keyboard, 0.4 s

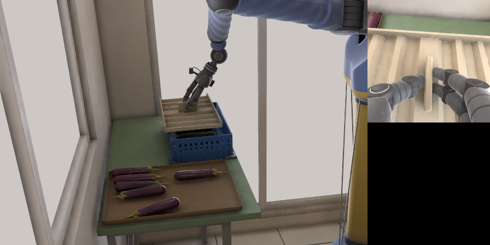R -28 718 1967, -58 82 -5, -9 -1 100, 7, tips 0 -16 176, 15 13 177, -15 14 178. Base. Camera 1765, -3 38 92, 100 7 0

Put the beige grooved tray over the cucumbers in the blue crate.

> d27 f8 x7
